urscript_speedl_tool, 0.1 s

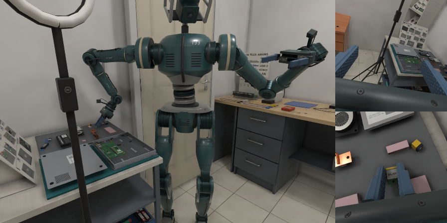R -467 410 1165, -57 74 -35, -53 0 85, 21. L 412 18 727, -92 15 -36, -38 -11 92, 110. Base. Camera 1234, 0 27 96, 100 2 0

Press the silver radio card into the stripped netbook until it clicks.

speedl(in_tool([0.036, 0.002, -0.042, 0.00, 0.00, 0.00]), a=5) # right
rq_move(229) # right
speedl(in_tool([0.000, 0.000, 0.000, 0.00, 0.00, 0.00]), a=5) # left
rq_move(0) # left
set_base([0.000, 0.000, 0.00])
